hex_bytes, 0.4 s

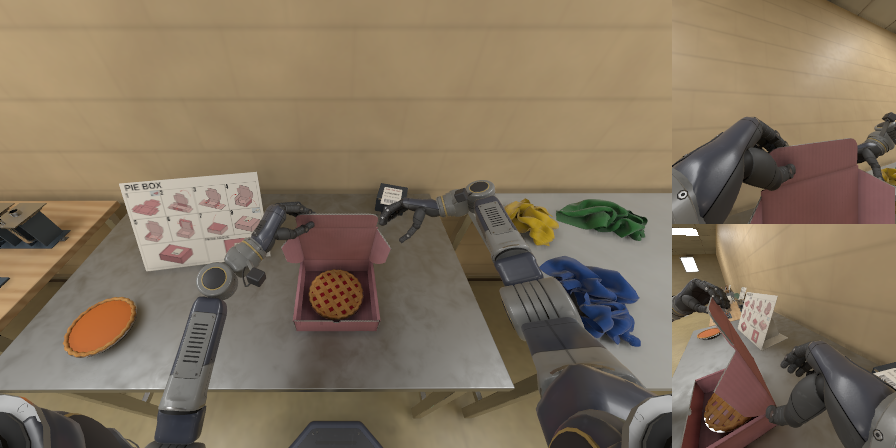R 164 508 483, -60 70 -39, -67 -18 72, 60, tips 15 9 125, 21 84 125, 4 84 125, -12 85 122, -27 87 109. L -65 410 425, 77 40 50, 0 78 -62, 6, tips 15 -34 125, 21 -58 126, 4 -52 125, -12 -52 122, -28 -55 109. Base. Head 0 45. Camera 713, 0 71 71, 100 0 0

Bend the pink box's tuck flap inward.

7FE7FD7FE8008008005D78008008008008008008008008008008008008008008008269697EFA407F7AACFFF8216E277C7F08EC7AD8008377D1800825801800824801800800800800800
